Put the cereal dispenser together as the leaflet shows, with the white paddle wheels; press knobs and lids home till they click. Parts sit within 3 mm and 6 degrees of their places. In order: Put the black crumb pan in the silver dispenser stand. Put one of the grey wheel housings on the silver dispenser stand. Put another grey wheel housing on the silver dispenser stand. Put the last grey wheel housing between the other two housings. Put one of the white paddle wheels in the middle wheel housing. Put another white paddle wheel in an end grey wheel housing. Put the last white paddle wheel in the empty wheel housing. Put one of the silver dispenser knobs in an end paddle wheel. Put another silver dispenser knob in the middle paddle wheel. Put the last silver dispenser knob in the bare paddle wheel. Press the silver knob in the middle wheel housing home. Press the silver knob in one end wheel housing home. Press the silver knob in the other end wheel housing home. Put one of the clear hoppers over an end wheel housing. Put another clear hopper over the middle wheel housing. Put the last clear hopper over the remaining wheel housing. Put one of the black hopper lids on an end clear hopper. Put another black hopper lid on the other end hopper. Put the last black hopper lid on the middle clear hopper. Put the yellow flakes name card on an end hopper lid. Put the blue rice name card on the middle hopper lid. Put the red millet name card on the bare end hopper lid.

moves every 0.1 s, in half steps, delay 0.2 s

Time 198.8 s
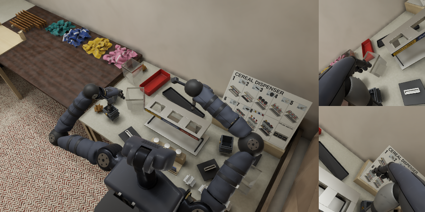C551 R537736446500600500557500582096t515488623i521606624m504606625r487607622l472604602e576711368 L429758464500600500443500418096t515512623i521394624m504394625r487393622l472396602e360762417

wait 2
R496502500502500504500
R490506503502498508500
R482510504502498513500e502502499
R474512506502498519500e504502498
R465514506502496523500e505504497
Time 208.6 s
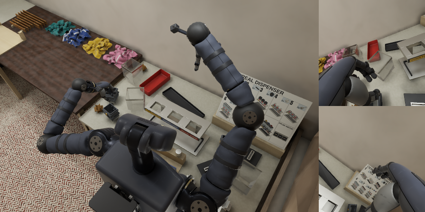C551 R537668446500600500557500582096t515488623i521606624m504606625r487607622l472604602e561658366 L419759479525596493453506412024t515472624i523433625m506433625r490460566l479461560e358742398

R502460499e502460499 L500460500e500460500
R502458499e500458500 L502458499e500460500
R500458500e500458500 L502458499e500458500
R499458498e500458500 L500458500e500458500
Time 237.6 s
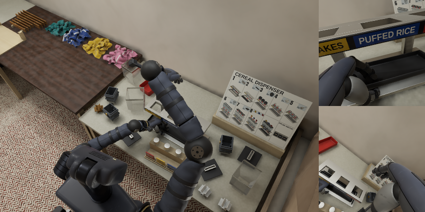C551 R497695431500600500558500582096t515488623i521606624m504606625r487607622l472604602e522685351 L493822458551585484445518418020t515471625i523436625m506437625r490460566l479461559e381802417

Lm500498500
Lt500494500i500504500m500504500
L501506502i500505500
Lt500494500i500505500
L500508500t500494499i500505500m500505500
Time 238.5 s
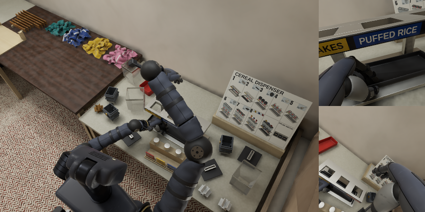C551 R497695431500600500558500582096t515488623i521606624m504606625r487607622l472604602e522685351 L493821459551584484445518419006t515464625i524445626m507441626r490460566l479461559e381802418

L498510496499498503500m500507499
L497510495497498504500m500507499
Lt500496499i500503499m499503499
Lt502478492i497512495m498509495r500500499l500499499
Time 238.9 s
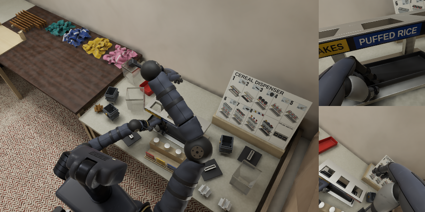C551 R497695431500600500558500582096t515488623i521606624m504606625r487607622l472604602e522685351 L493821459551585485446518418004t515465625i524448626m507444626r490460566l479461559e381802417

Lt505461480i494520490m498517489r500500497l501500497
Lt508453469i492526485m498523486l501499497
Li491527484m499517490r500500497
Lr500500497l501500498
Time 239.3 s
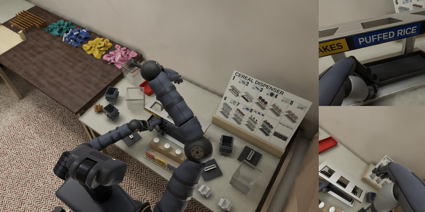C551 R497695431500600500558500582096t515488623i521606624m504606625r487607622l472604602e522685351 L493822458551585484446517418000t515460624i524449626m505449623r490460563l479460557e381802417

Lt507456471i491528484m499516491l500500498
Lr500500497l500500498
hold
L502506499i491528483r500499497l500499498
L505506497498502501500
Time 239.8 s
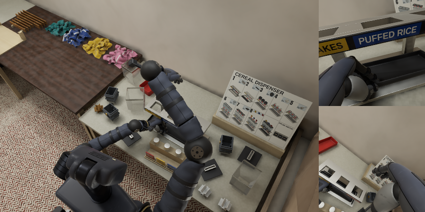C551 R497695431500600500558500582096t515488623i521606624m504606625r487607622l472604602e522685351 L493822458551585484446517418000t515460624i524449626m506449623r490460559l479460554e381802417

L509506496
L511506495i491528483m499515492r499499498l500499498
L511506495
L509506496498502501500
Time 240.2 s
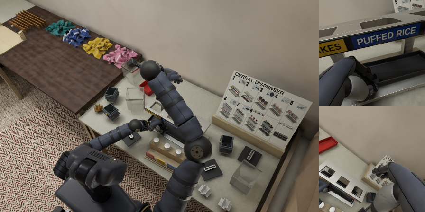C551 R497695431500600500558500582096t515488623i521606624m504606625r487607622l472604602e522685351 L494822458550585484445517418000t515460624i524449626m506449623r490459557l478459552e382802417

L507508496i491529483r500498499
L504512498499502498500
L502514499498502496500
L503508501
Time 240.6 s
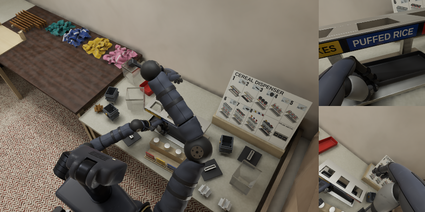C551 R497695431500600500558500582096t515488623i521606624m504606625r487607622l472604602e522685351 L495823457550584482444516418000t515460624i524449626m506448624r490457556l478458551e383802417

L503506501499500498500
L504508503497500499500
L505508506497500499500
L506508508
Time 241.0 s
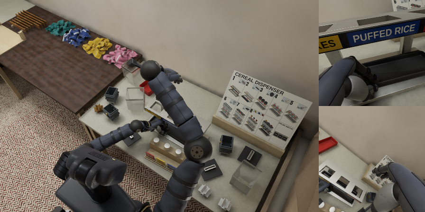C551 R497695431500600500558500582096t515488623i521606624m504606625r487607622l472604602e522685351 L495823458552583481445516418000t515460624i524449626m506449623r490457556l478458551e383803417

Li491529482m499514492
L504508503
hold
hold
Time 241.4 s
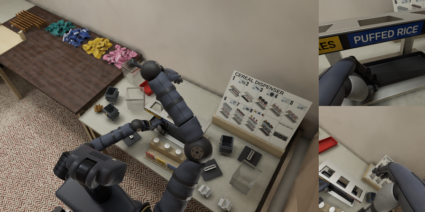C551 R497695431500600500558500582096t515488623i521606624m504606625r487607622l472604602e522685351 L496823458552583481445516418000t514461624i524450626m505449623r490457556l478458551e384802418

hold
Lt508455470m500513493
L501508502501498502500
L503508501501496502500
L504508503500496500500m499512494
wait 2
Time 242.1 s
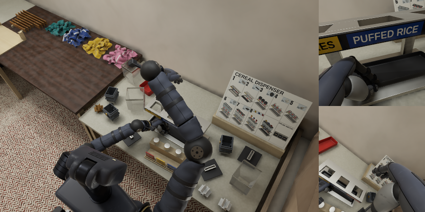C551 R497695431500600500558500582096t515488623i521606624m504606625r487607622l472604602e522685351 L496823459552583482446516417000t515460624i524449626m506449623r490457556l478458551e385803417

Lt506456470i490530481m496511494
hold
L501502502
Lt509455470m503512495
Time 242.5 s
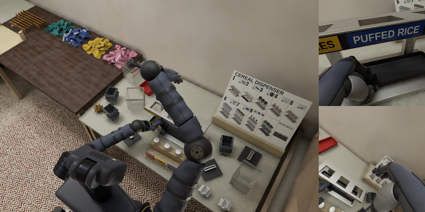C551 R497695431500600500558500582096t515488623i521606624m504606625r487607622l472604602e522685351 L497823459553583482447516417000t514461624i524450626m504449623r490457556l478458551e385803417

hold
hold
hold
L500500500
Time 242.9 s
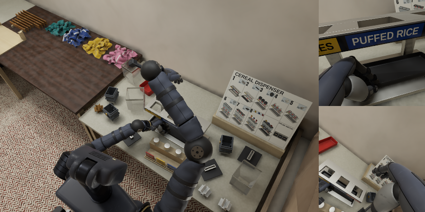C551 R497695431500600500558500582096t515488623i521606624m504606625r487607622l472604602e522685351 L497823459552583483447516417000t513461624i524450625m502450623r490457556l478458551e385803417

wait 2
Li490530480
hold
L500504500t504472487i495518491m502508497
L498508501t500497499i500502499m500501500
L497512499t500501500i500499500m500499500
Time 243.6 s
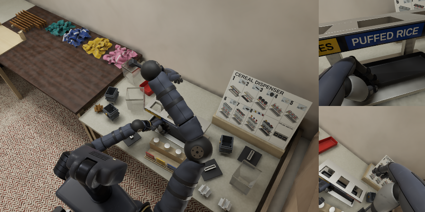C551 R497695431500600500558500582096t515488623i521606624m504606625r487607622l472604602e522685351 L497823459552584483447516417000t513462624i524450625m502450623r490457556l478458551e385803417

Lt500502500i501497500m499497500
Lt500502500i500496500m499496501
Lt501506500i501490500m499491502r500501502l500501501
Lt501508500i500488500m501484504r500502504l500501504
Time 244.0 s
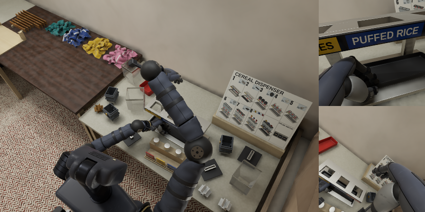C551 R497695431500600500558500582096t515488623i521606624m504606625r487607622l472604602e522685351 L497823459553583483447517417001t513465624i524448625m502449622r490457556l478458551e385803417

Lt501505500m503481504r500503505l500501503
Lt501502500i499496500m503480505r500501506l501501505
Lm505484504
Lm505489503r500499503l500500503
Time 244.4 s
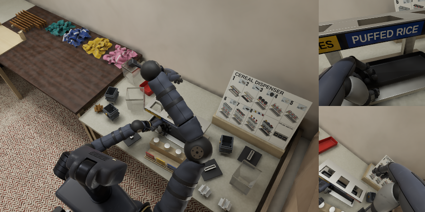C551 R497695431500600500558500582096t515488623i521606624m504606625r487607622l472604602e522685351 L497824459553583483447517417021t514471624i524436625m505434624r490460561l478460555e384803417

L500504500r500500502l500500502
L500502500m502498501r500500502
L500500500m500502500
L500496500m498505500r500501501l501500501
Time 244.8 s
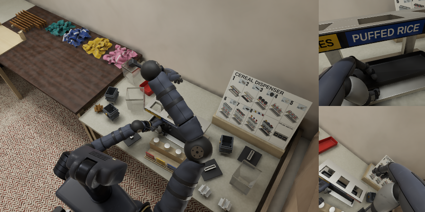C551 R497695431500600500558500582096t515488623i521606624m504606625r487607622l472604602e522685351 L496824459553583482447516417026t515471624i523436625m510424627r490459565l478460558e384803417

L499488498504500498500m497508499r500501501
L499484498506500495500m497507499l500501501
L496488497508500494500m498507499
L496492497508500494500
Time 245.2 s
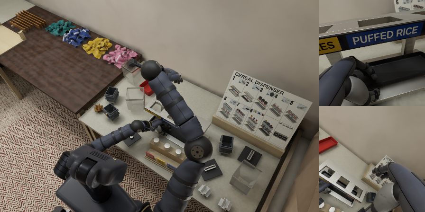C551 R497695431500600500558500582096t515488623i521606624m504606625r487607622l472604602e522685351 L496822459554583485447520418022t515471624i523436625m507432626r490460566l479461560e384803416

L498494496508500494500
L497496495510500493500
L496498493510500493500
L494500492508500494500
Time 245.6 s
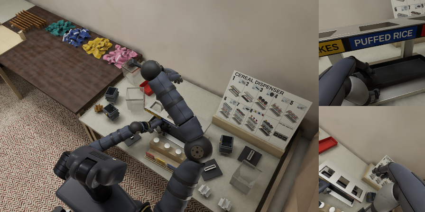C551 R497695431500600500558500582096t515488623i521606624m504606625r487607622l472604602e522685351 L496821458558581490448527419021t515471624i523436625m506435625r490460566l478461560e382805414

L494498492508500494500
L494500492508500494500
L492498488506500495500
L492498488
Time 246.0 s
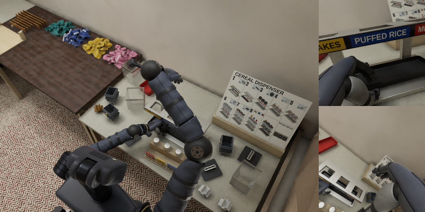C551 R497695431500600500558500582096t515488623i521606624m504606625r487607622l472604602e522685351 L495820456562578495450535421021t515471624i523436625m506435625r490460566l478461560e379807411

L493496490496500502500
L494496492494500505500
L495496494492500506500
L497496495490500507500
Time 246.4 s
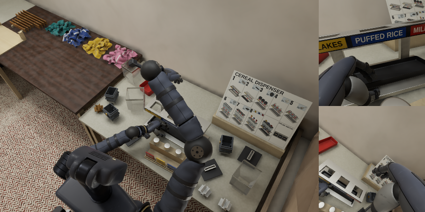C551 R497695431500600500558500582096t515488623i521606624m504606625r487607622l472604602e522685351 L493820454561579494449533420021t515471624i523436625m506435626r490460566l478461560e377807410

L497496495490500507500
L496494493492500506500
L495496494492500506500
L495496494492500506500
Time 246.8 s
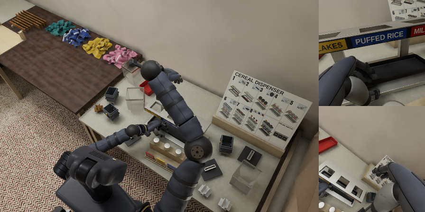C551 R497695431500600500558500582096t515488623i521606624m504606625r487607622l472604602e522685351 L492819453557582488448524418021t515471624i523436625m506435625r490460566l478461560e378806412

L496496496492500506500
L496496496492500506500
L496496493492500506500
L496496493492500506500
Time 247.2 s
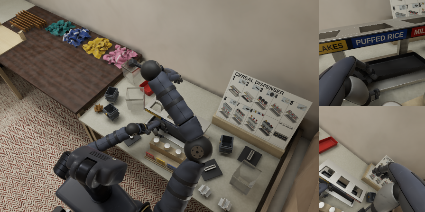C551 R497695431500600500558500582096t515488623i521606624m504606625r487607622l472604602e522685351 L491818451553583483447517417021t515471624i523436625m506435625r490460566l478461560e378805413

L496496493490500507500
L496496496490500507500
L496494496492502506500
L496496496494502505500
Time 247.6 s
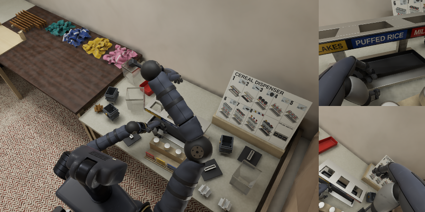C551 R497695431500600500558500582096t515488623i521606624m504606625r487607622l472604602e522685351 L490817450549584477446509416021t515471624i523436625m506435625r490460566l478461560e379803415

hold
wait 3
Ri501500500r500494501l500499501
Ri502500500m501500500r500467498l502482507
Rm502500500r502439474l505451500
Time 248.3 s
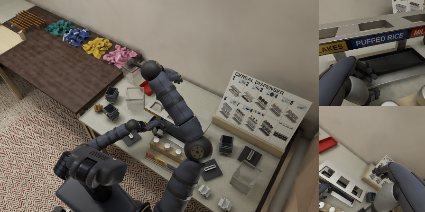C551 R497695431500600500558500582096t515488623i521606624m504606625r487605622l472604602e522685351 L489817449547585475446506416021t515471624i523436625m506435625r490460566l478461560e380803416

Ri502500500r502446453l507438474
Rr504471452l505458454
Rr502495473l504485462
Rr500499489l500501482
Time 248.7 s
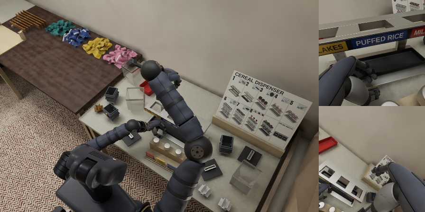C551 R497695431500600500558500582096t515488623i524605624m506606625r490542586l477543591e522685351 L489817449547585475446506416021t515471624i523436625m506435625r490460566l478461560e380803416

Rr500500495l501501493
R506506499500502500500t500507501i500492501m500492500 L493500504500498500500
R518520500500508500500t500511501m500489500 L478500511
R535538498500516500500t500508501i500493501m500495500l500500499 L457498521501498502500
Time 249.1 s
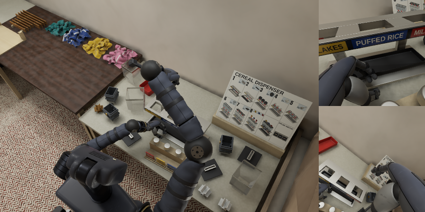C551 R497696431500600500558500582096t515488623i524605624m506606625r490540567l479539561e523686351 L489817449547585475446506416021t515471624i523436625m506435625r490460566l478461560e379803416

R551556499500522500500t500502500i500499500 L435498530504496503500
R564568499500526500500t500507501i500495500m500496500r500500499l500500499 L417492534504494504500
R570574497500530500500t500501500i500499500m500497500r500500499 L409484533505492506500e419462504
R572576496500532500500t500508501i500497500m500496500 L409474533504492509500
